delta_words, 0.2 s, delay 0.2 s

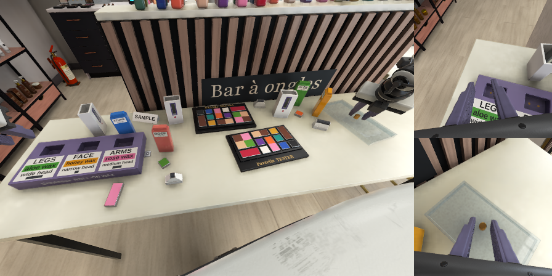R 598 393 478, 35 83 44, 78 0 -63, 32. L -514 314 284, -33 79 52, 85 0 53, 35. Base. Camera 431, 0 75 67, 100 0 0

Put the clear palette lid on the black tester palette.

R right 0 close 24 L right 0 B500500500
